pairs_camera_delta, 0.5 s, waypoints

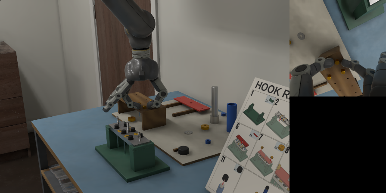R -3 38 1388, 5 95 31, -100 3 5, 19, tips 0 -22 158, 30 124 157, 0 20 160, -30 124 157. Base. Camera 540, -5 -95 -31

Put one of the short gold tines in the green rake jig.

position x=+0 y=+2 z=+1 rotation rx=+0.2 ry=+0.0 rz=-0.3 grip=-14 thumb thumb_x=+0 thumb_y=+5 thumb_z=+0 index index_x=+0 index_y=+0 index_z=+0 middle middle_x=+0 middle_y=-7 middle_z=+0 ring ring_x=+0 ring_y=+0 ring_z=+0 | base forward=+0 left=+0 turn_left=+0.0
